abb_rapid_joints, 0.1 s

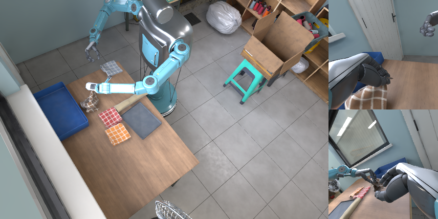R joints 33 66 -49 108 -14 15 148, 492 -178 160, 3 96 -27, 100 0 9, 26, tips 15 27 124, 21 68 125, 4 67 125. L joints 88 18 -96 60 116 -33 -11, 622 -6 102, -16 -37 -91, -75 65 -13, 0, tips 15 -37 126, 23 -49 125, 5 -50 126. Torso joints 256. Base. Camera 932 908 1505, -39 -31 -87, -78 61 13
T_ROB_R: MoveAbsJ [32.6,66.0,-48.6,108.2,-13.7,15.0,147.5], vmax, fine, tool0;
T_ROB_R: g_MoveTo 25.8;
T_ROB_R: Set_thumb [15.0,26.6,124.3];
T_ROB_R: Set_index [20.6,67.8,124.9];
T_ROB_R: Set_middle [4.0,67.1,125.1];
T_ROB_L: MoveAbsJ [87.8,18.2,-95.8,60.2,115.9,-32.9,-11.3], vmax, fine, tool0;
T_ROB_L: g_MoveTo 0.0;
T_ROB_L: Set_thumb [15.2,-37.5,125.6];
T_ROB_L: Set_index [23.0,-49.4,125.4];
T_ROB_L: Set_middle [4.7,-50.4,125.9];
Set_torso [255.9];
Set_base [0.0,0.0,0.0];

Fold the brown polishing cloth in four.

T_ROB_R: MoveAbsJ [32.6,65.9,-48.7,108.1,-13.7,15.0,147.5], vmax, fine, tool0;
T_ROB_R: Set_thumb [14.9,26.7,124.3];
T_ROB_L: MoveAbsJ [87.4,21.3,-93.0,62.7,120.2,-33.8,-9.9], vmax, fine, tool0;
T_ROB_L: Set_thumb [17.3,-62.4,116.1];
T_ROB_L: Set_index [18.9,-33.4,118.7];
T_ROB_L: Set_middle [4.9,-43.5,122.1];
